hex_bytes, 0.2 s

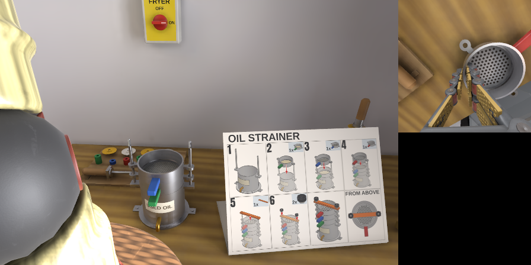R -461 501 616, 1 100 0, -62 0 -78, 7. Camera 1301, 0 44 90, 100 0 0

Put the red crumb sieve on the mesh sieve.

80D7F362D800800800FFF
